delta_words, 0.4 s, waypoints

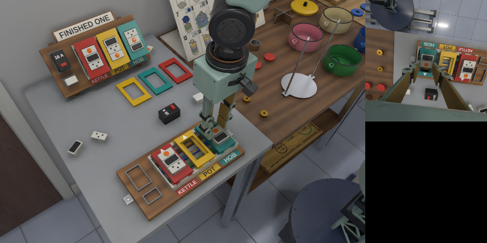R 98 664 497, 0 100 0, -80 0 -61, 42. Base. Camera 747, 1 79 61, 100 -1 0

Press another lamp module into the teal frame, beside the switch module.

R left 1 down 4 tipaway 0 close 9 B500500500
